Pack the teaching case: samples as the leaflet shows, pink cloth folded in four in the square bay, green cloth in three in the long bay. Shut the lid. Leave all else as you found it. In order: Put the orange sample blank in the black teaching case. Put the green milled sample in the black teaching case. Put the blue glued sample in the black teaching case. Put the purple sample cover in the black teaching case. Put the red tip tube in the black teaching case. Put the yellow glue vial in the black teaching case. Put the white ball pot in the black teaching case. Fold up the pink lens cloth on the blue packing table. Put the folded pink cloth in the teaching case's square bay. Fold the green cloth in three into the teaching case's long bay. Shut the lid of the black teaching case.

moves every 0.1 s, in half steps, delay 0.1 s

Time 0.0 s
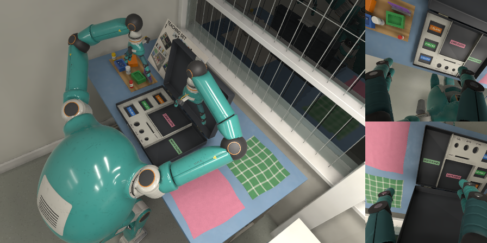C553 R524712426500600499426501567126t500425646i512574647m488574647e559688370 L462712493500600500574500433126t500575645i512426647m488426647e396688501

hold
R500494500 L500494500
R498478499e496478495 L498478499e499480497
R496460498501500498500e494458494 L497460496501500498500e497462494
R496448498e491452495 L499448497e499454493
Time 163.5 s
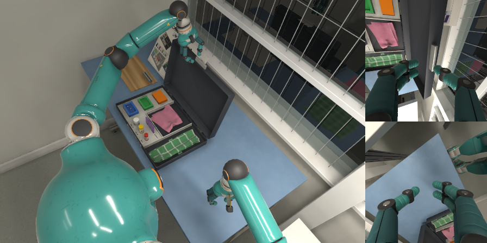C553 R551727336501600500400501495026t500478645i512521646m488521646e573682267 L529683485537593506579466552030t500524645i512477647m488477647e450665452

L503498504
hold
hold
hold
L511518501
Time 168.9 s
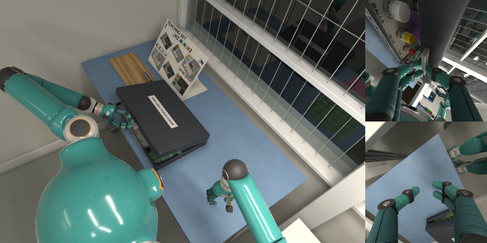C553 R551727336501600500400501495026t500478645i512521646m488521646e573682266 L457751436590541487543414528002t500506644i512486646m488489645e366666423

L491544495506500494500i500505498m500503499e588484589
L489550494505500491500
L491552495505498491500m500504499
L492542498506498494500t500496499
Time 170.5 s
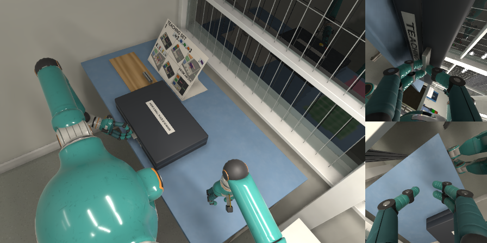C553 R551728336500600500400500495026t500478645i512521646m488521646e573683267 L454770435594532491534409523002t500509645i512488645m488492644e383677444

L502502501t500492497i500501500m500500501
Lt500494498m500501500
L498504499t500499500i500501500m500501500
L496504498t500502500i500500499m500500499
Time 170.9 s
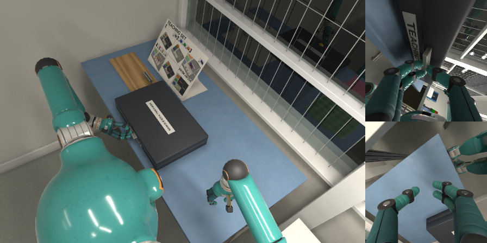C553 R551727336501600500400501495026t500478645i512521646m488521646e573682266 L454769435594532491534409522002t500508645i512488646m488491645e383677444

L496504498t500503500i500498500m500498500
L495502497t500503499i500496500m500496500
L495500497t500504499i500495500m500494500
L492498498t500512499i500491500m500490501
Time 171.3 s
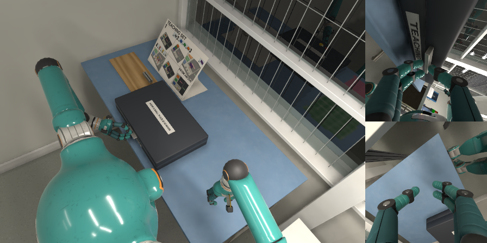C553 R551727336501600500400501495026t500478645i512521646m488521646e573682266 L452770434594533491534409522009t500513645i512485645m488488644e383677444

L479492500t500511500i500494501m500491502
L464484503t500507501
L456472505t500508501i500492501m500490501
L458458506
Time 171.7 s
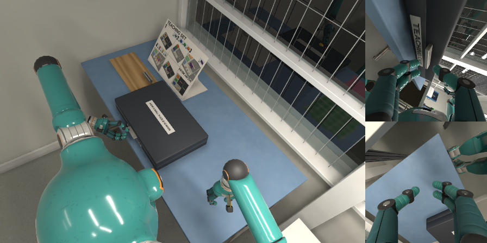C553 R551727336501600500400501495026t500478645i512521646m488521646e573682266 L447767435594533491534409522027t500523645i512479646m488480646e383674443

L468442505
L479436505
L489450503
L494470503e519474499
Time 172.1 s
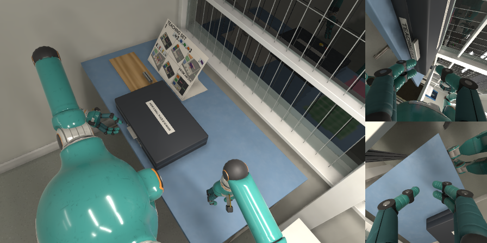C553 R551727336501600500400501495026t500478645i512521646m488521646e573682266 L440755436594533491535409522039t500528646i512472647m488473646e387662441

L496486503
hold
hold
hold
hold
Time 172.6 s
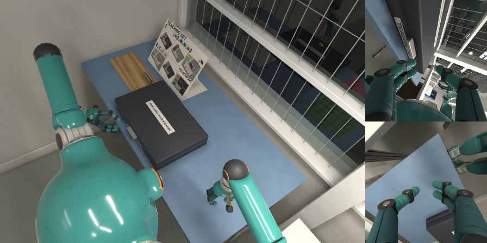C553 R551727336501600500400501495026t500478645i512521646m488521646e573682266 L440752436594533491534409522039t500529646i512472647m488473646e390658441

L500500500500502500500
hold
L500500500500500500500
hold
hold
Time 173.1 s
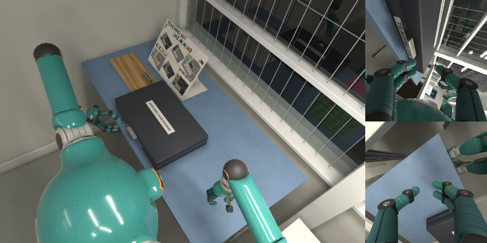C553 R551727336501600500400501495026t500478645i512521646m488521646e573682266 L440752436594533490534409522039t500529646i512472647m488473646e390658441

hold
hold
hold
hold
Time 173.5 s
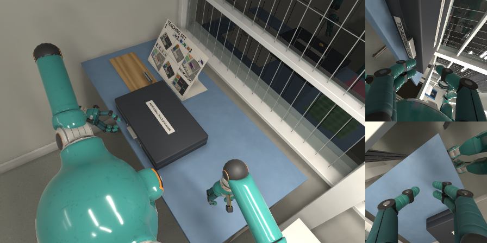C553 R551727336501600500400501495026t500478645i512521646m488521646e573682266 L440752436594533490534409522039t500529646i512472647m488473646e390658441

hold
